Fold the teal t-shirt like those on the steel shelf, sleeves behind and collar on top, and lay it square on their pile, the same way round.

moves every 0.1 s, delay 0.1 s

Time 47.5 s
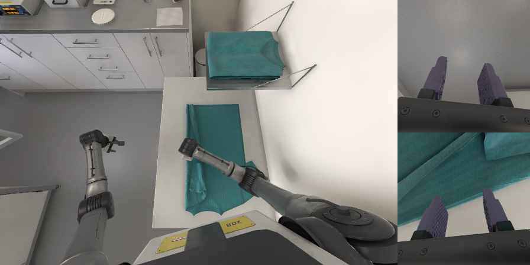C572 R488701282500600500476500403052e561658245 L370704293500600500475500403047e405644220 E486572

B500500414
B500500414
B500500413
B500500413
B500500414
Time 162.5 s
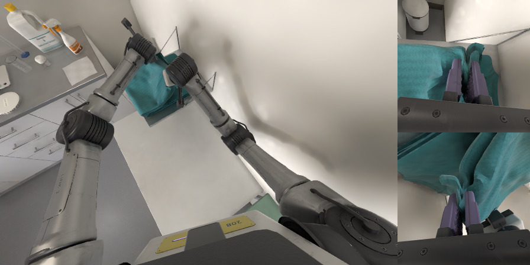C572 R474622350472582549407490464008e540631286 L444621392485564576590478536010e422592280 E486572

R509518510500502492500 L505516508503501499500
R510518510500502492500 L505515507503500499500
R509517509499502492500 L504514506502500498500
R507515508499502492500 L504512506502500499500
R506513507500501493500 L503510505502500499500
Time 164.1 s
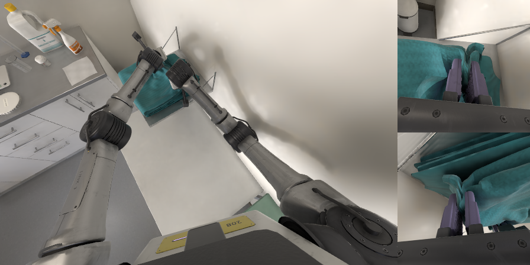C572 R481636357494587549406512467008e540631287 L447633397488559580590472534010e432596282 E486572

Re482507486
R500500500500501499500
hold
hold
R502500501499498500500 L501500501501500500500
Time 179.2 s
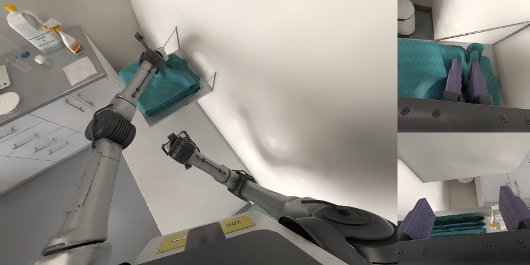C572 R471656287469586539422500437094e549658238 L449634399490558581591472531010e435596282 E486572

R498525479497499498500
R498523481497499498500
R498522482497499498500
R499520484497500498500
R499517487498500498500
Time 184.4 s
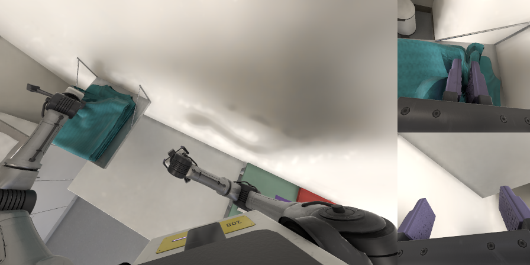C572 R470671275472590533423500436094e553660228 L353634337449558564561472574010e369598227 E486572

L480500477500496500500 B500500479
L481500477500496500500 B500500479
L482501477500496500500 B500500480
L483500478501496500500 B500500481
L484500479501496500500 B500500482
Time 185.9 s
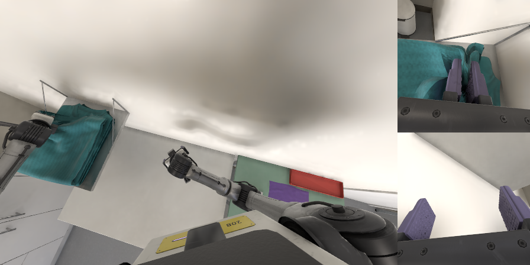C572 R470671275472590534423500436094e552660228 L331634306438558554547472584010e360589202 E486572

L495500493 B500500494
L496500494501499500500 B500500496
L498500496 B500500497
L498500497500499500500 B500500498
hold
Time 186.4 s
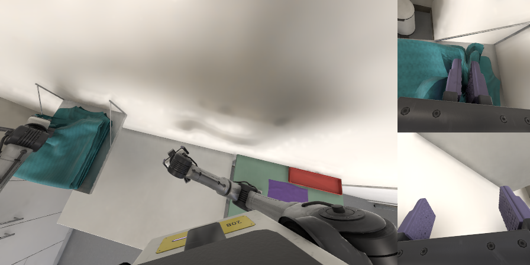C572 R470671275472590534423500436094e552660228 L329634303438557553546471584010e360588199 E486572

hold
hold
E506552
E525542
E555526
E588506
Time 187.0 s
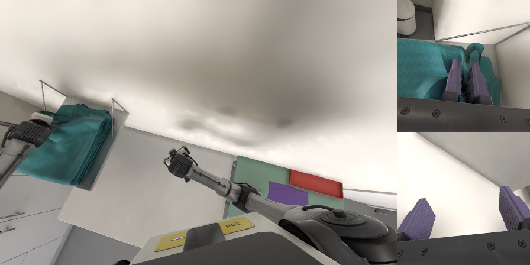C572 R474671278476590536418500443094e551660224 L336634318442558558552472580010e357588212 E492572

E618483
E638459
E648437
E645430
E631435
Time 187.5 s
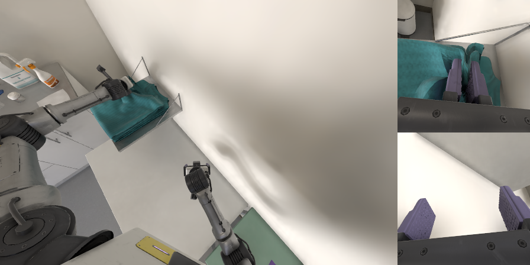C560 R506674282505590543401500510094e530662191 L427637402494558582592472527010e375591308 E532560

E605447
E571464
hold
hold
hold
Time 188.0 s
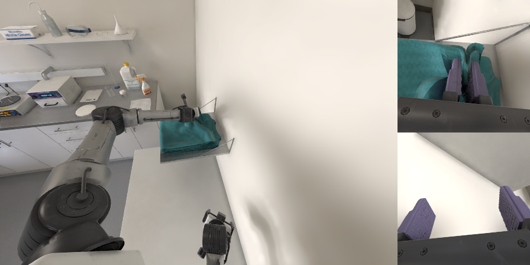C549 R524678274521590538412500547094e512666180 L496641415525558578595472490010e412594348 E554549

hold
hold
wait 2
L501500500498500500500
L502500500496500499500
L502500501494500499500
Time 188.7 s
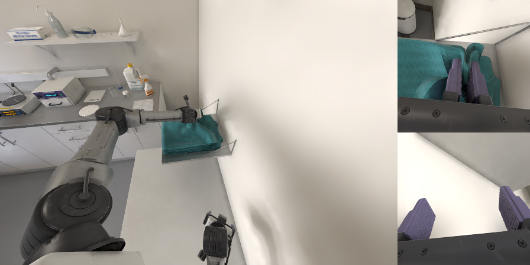C549 R524678274521590538412500548094e511666180 L498641415526560576595471491010e413594348 E554549

L502500501493500499500
L503500500493500500500
L504501500492500500500
L504501500491500500500
L504500500491500500500
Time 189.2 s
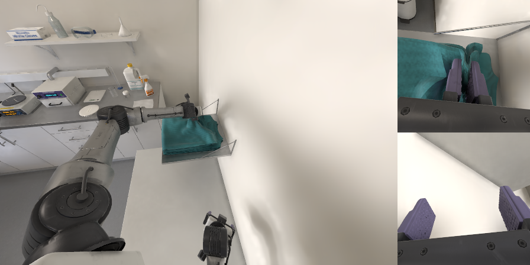C549 R524678274521590538412500548094e511666180 L499641415526570567595470495010e415594349 E554549

L504500501490499500500
L504501501490499500500
L503501500490500500500
L503501500489500501500
L503502501489500501500
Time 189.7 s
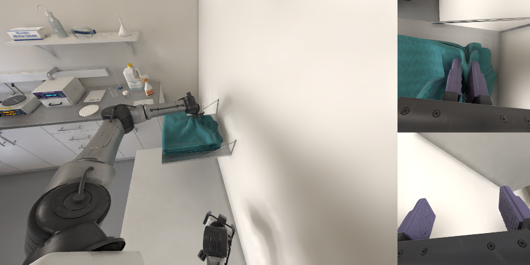C549 R524678274521590538412500548094e511666180 L501642416525582552596470501010e420594350 E554549

L504502501490500501500
L503502500490499501500
L503502500490499502500
L503502501491500502500
L502502500492500502500
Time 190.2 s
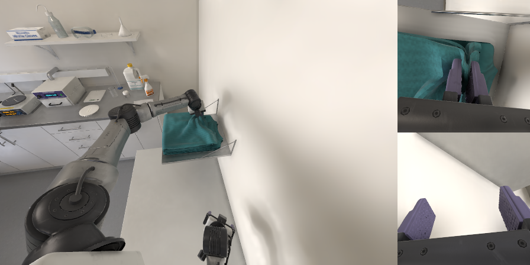C549 R524678274521590538412500548094e511666180 L503643416522591536596474507010e426595351 E554549

L502502500492499502500
L502502500493500502500
L502501500494500502500
L501501500495500501500
hold
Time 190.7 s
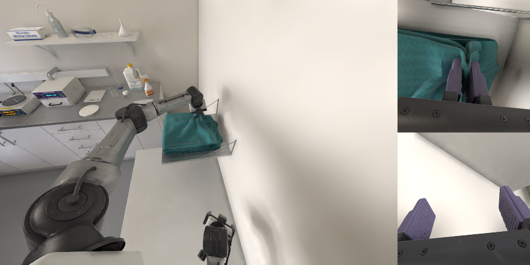C549 R524678274521590538412500548094e511666180 L503644416519595525597478509010e432596352 E554549

hold
hold
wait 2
L500501500499500500500
L500503500
L501504500498499501500
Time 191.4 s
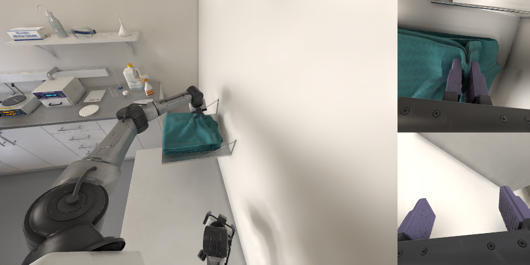C549 R524678274521590538412500548094e511666180 L503644416519595524597478509010e432596352 E554549

L500505500498499501500
L500505500498499501500
L500505500498499501500
L500505500498499501500
L499506500498500502500
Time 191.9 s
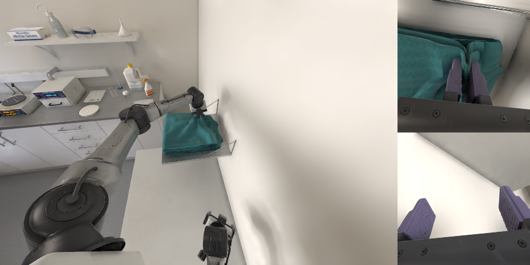C549 R524678274521590538412500548094e511666180 L504646416517596521597480511010e435597352 E554549

L499506500498500502500
L500505500498499503500
L499505500497499505500
L499505499497499506500
L499506499498499506500
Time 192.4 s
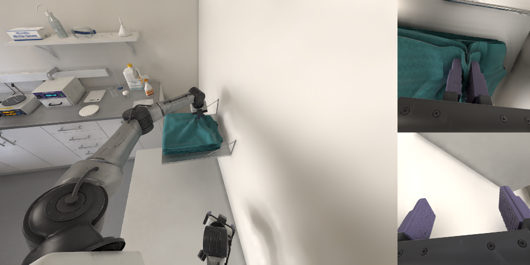C549 R524678274521590538412500548094e511666180 L503648416512598516598486513010e439597352 E554549

L498506499499499506500
L499499499500500500500
hold
hold
hold
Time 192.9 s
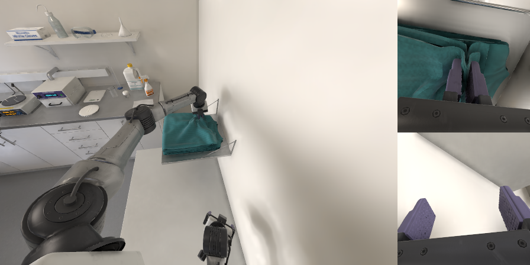C549 R524678274521590538412500548094e511666180 L503648416509598516598489513010e440597352 E554549

hold
hold
L499501500500499503500
L499501500499499507500
L499501500498498509500
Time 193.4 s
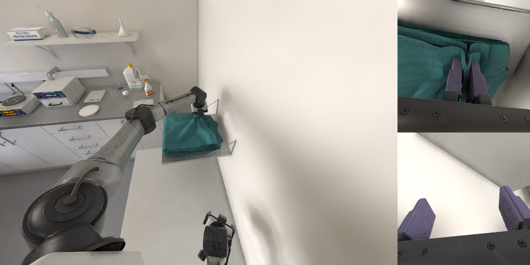C549 R524678274521590538412500548094e511666180 L503648416506599515599491514010e442597352 E554549

L499501500498498510500
L499501500499499511500
L499502499499499510500
L499502499499498510500
L498502499499498511500
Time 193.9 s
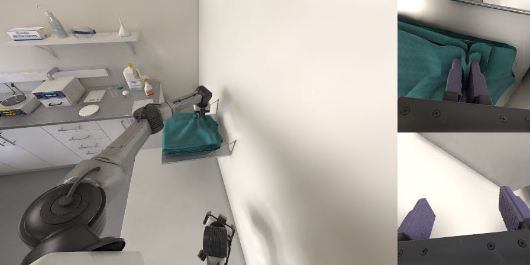C549 R524678274521590538412500548094e511666180 L503648416490599512598508516010e451596352 E554549

L499501500499499509500
L498502500
hold
hold
hold
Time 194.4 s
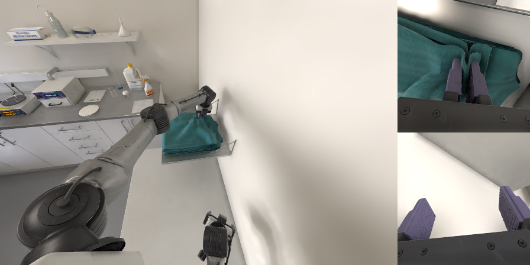C549 R524678274521590538412500548094e511666180 L503648416481597511597517517010e456595352 E554549

hold
L498502499500500501510
L498502499500500501507
L497502500
L497502500
L497502499
hold
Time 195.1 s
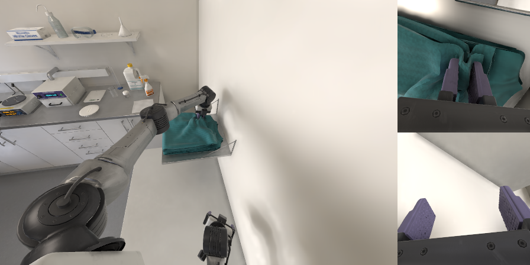C549 R524678274521590538412500548094e511666180 L502648416480597511597518517017e455595352 E554549

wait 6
L499502500
hold
hold
hold
hold
L500501500499500502500
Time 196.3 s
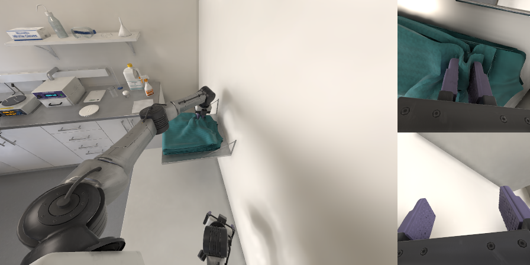C549 R524678274521590538412500548094e511666180 L502649416480597511597518517017e455595352 E554549

L500500500499499504503
L499500499499499505500
L497500499499499505508
L498500499499500505500
L498500499499500505508
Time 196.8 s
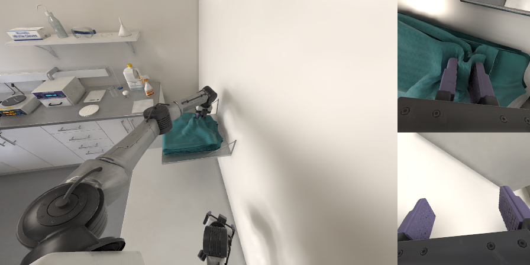C549 R524678274521590538412500548094e511666180 L501648415472596509595526518025e460595351 E554549

L498500499499499505500
L498501500500499505500
L499501500
hold
L498502500
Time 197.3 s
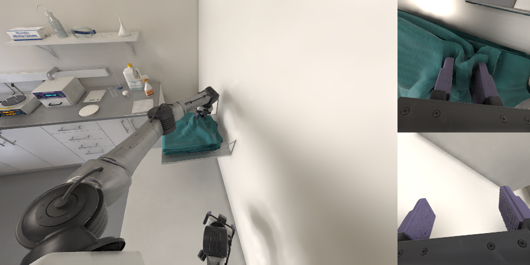C549 R524678274521590538412500548094e511666180 L501648415466594508593532519029e463594350 E554549

hold
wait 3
L499502500500500500503
L500502500
L501502499500500499507
L501502499
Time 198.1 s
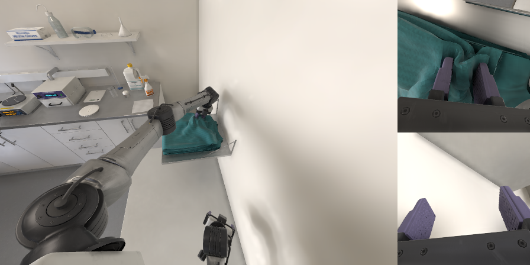C549 R524678274521590538412500548094e511666180 L501648415467594508593531519036e463595350 E554549

L501502500500500499504
L502502500
L503502499500500499504
hold
L502502499500500499505
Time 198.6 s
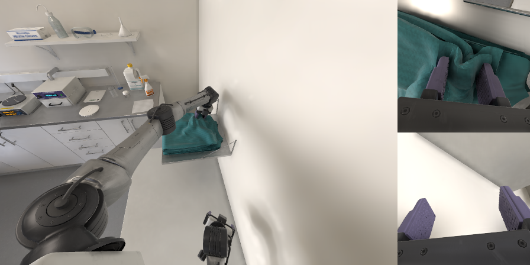C549 R524678274521590538412500548094e511666180 L502648415469595508594530519042e463595350 E554549

L503501500
L503502500500501499504
L503502499501501498500
L502502499501500499504
L502502500500500499500
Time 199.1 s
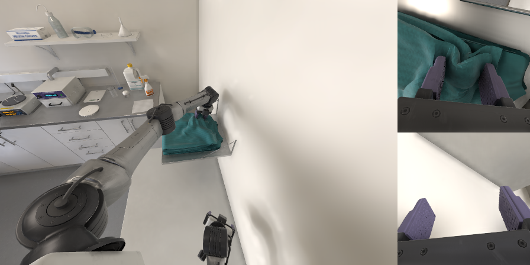C549 R524678274521590538412500548094e511666180 L502648415471595509594527518053e462595351 E554549

L503502500500500499504
L502501500500500499500
L502502499500500499505
L503502499
L503502500501500499504
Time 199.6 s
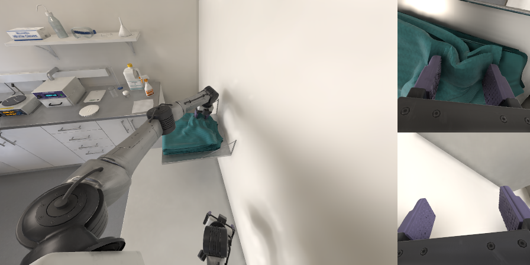C549 R524678274521590538412500548094e511666180 L503648416472596509595526518061e462595351 E554549

hold
L502501500500501499504
L502501500500501499500
L502502499500500499504
L502502499500500499500
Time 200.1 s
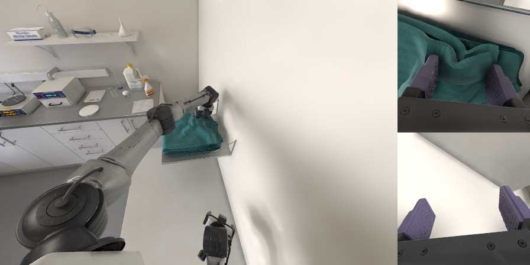C549 R524678274521590538412500548094e511666180 L504649416475596509596524518072e462595351 E554549

L502502500500500499500
hold
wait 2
L501501499500500500503
L502502500
L502502500500500500505
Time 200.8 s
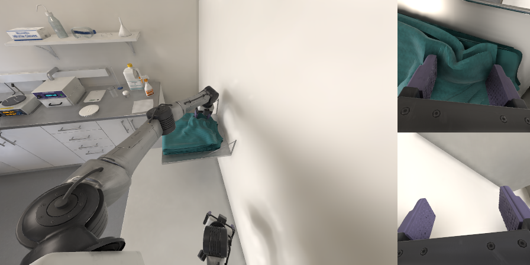C549 R524678274521590538412500548094e511666180 L505649416476597509596523518072e463595350 E554549

L502502500
L502502500500500500504
L503501499
L503501499500500501503
L503502500
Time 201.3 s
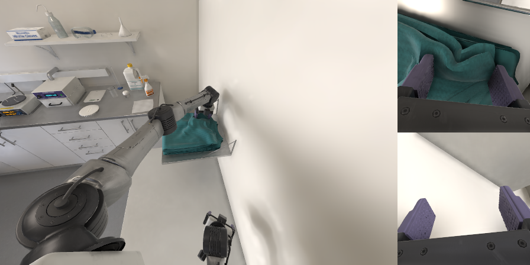C549 R524678274521590538412500548094e511666180 L506649416475597509596523518082e464595350 E554549

L503502500500500500503
L503501500
L502502499501500500503
L503502499
L502502500500500501504
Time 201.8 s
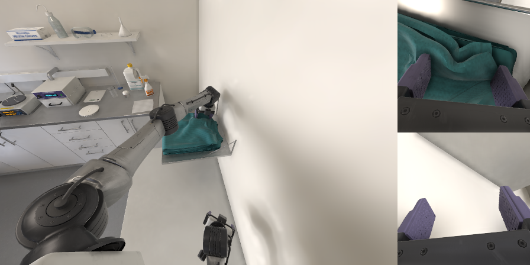C549 R524678274521590538412500548094e511666180 L507649416476597510596522518087e465595350 E554549

L503502500
L503502499500500500503
L502502499
L502502499
L502502499
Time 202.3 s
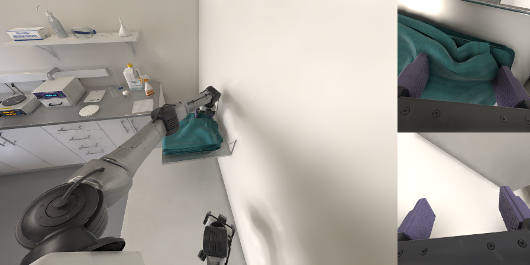C549 R524678274521590538412500548094e511666180 L508649416476597509596522518093e467594349 E554549

hold
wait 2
L500498499500501500500
L499493499500501499500
L498489499500501498500
L497486500501500496500
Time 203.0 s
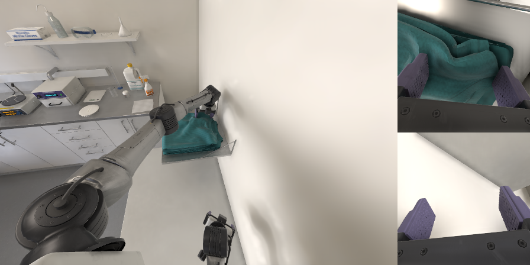C549 R524678274521590538412500548094e511666180 L507646416478597510596520517094e464594350 E554549

L496484500500500495500
L494483500500501495500
L494482500499501495500
L493483500499501495500
L492483500498500494500
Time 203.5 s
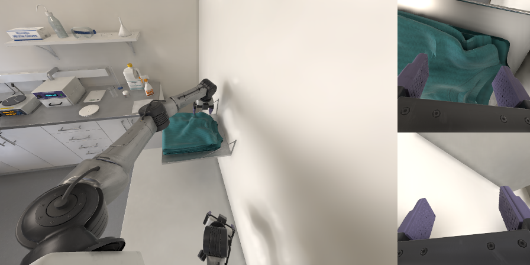C549 R524678274521590538412500548094e511666180 L505637416487599510598511515094e454591353 E554549

L491484500498500494500
L492485500498501495500
L493487500498501496500
L493489500498500496500
L494492500498500496500
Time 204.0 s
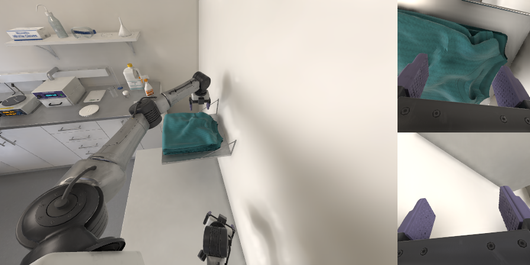C549 R524678274521590538412500548094e511666180 L500629416496600506599503515094e446589354 E554549

L496496500
hold
hold
L503501501500500498460
L506502502500500497460
L508504503501500496460
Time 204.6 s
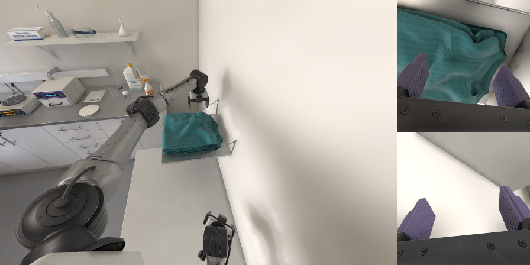C549 R524678274521590538412500548094e511666180 L500629416500600505599499515093e445589354 E554549

L509505503501500495460
L509506504501500494460
L510506504501500494460
L510508504501500494460
L510509504501500494460
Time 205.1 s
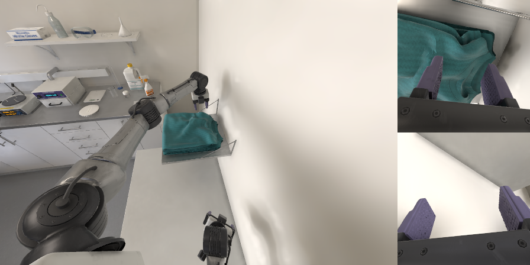C549 R524678274521590538412500548094e511666180 L505631418510599507598489514048e447591354 E554549

L510510503501500495460
L510510504501500495465
L509511504501500495500
L508512503501501495500
L507514502501501495500
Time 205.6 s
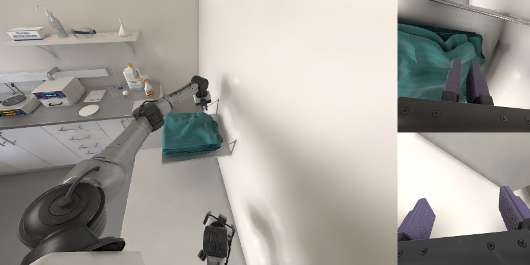C549 R524678274521590538412500548094e511666180 L510637420519598508597480514003e450594353 E554549

L507514503501500496500
L506514503501500497500
L506513502501500497500
L504513501500500497500
L504512501500500498500
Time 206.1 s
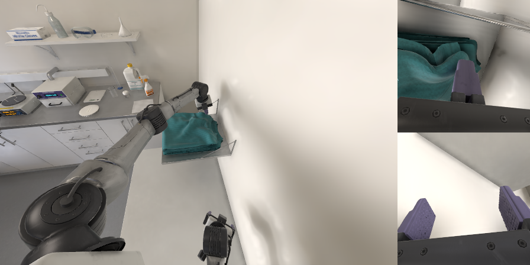C549 R524678274521590538412500548094e511666180 L514645421526596510595473513000e453597352 E554549

L503511502501500498500
L503509501
L500506501
hold
L500500500
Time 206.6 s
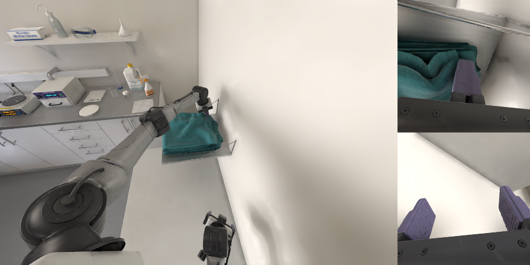C549 R524678274521590538412500548094e511666180 L515649422528595510595471513000e454599351 E554549

hold
hold
L500501500
hold
L500502500
hold
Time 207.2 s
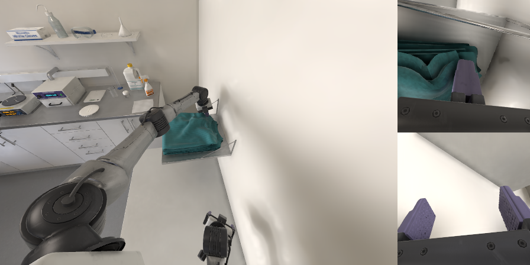C549 R524678274521590538412500548094e511666180 L515650422528595510595471513000e454599351 E554549

hold
L500501500
L501501500
L502501500
L503501501
L503501501
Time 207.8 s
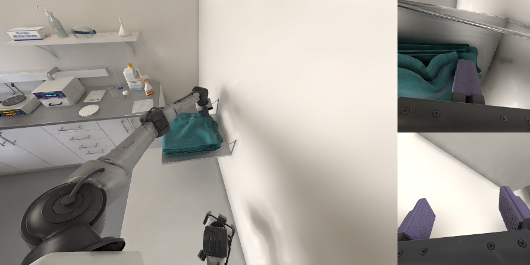C549 R524678274521590538412500548094e511666180 L515650422528595510595471513000e456599351 E554549

L503501501
L504501501
L504501501
L504501501
L503501502
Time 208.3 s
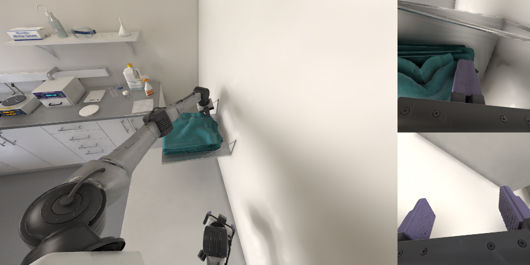C549 R524678274521590538412500548094e511666180 L517651423528595510595471513000e459599350 E554549

L504501501
L503501501
L502501501
L502501501
hold
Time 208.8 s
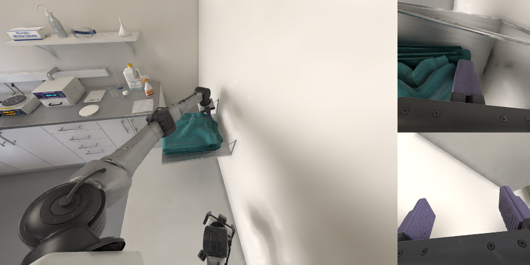C549 R524678274521590538412500548094e511666180 L519651423528595510595471513000e463598350 E554549

L501501500
hold
L500500500
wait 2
L499497500
L499493500
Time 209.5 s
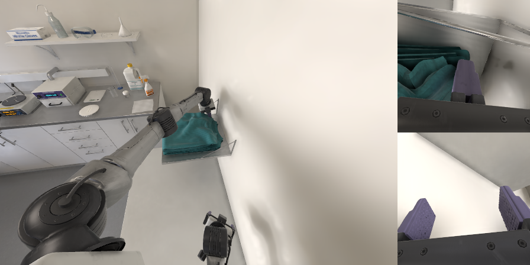C549 R524678274521590538412500548094e511666180 L519651423528595510595471513000e463598350 E554549

L498491500
L498490499
L496491498499500501500
L494492498499500502500
L494493498499500502500
